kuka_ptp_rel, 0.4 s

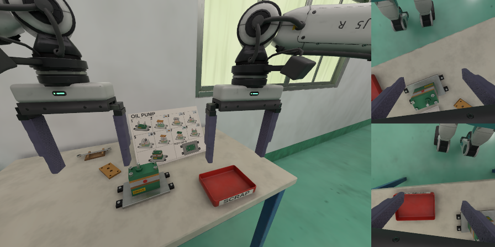R joints 144 36 -114 96 -48 98 -127, 400 -183 272, 0 0 -100, 0 100 0, 128. L joints 142 30 -112 90 -47 97 -126, 415 148 278, 0 0 -100, 0 100 0, 128. Torso joints 298. Base. Head -9 21. Camera 162 -15 456, 92 -15 -36, -16 -99 0

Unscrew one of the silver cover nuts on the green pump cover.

R: PTP_REL {A1 0.36, A2 0.13, A3 0.13, A4 0.46, A5 0.14, A6 0.02, A7 0.36}
L: PTP_REL {A1 0.37, A2 0.33, A3 0.10, A4 0.58, A5 0.09, A6 -0.02, A7 0.29}
SET_base({forward 67.2, left -3.1, turn_left -5.71})
